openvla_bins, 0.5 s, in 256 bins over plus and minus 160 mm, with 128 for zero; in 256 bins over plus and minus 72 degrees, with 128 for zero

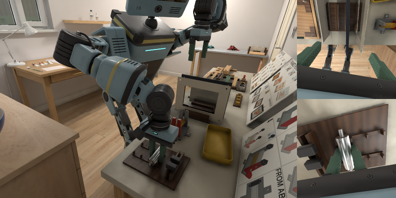R 28 188 543, -3 91 42, -86 -24 46, 24. L 231 -199 768, -3 91 42, -69 28 -66, 110. Base. Camera 421, 3 -91 -42

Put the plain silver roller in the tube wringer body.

129 113 122 128 128 128 0 128 128 128 128 128 128 255 128 128 128
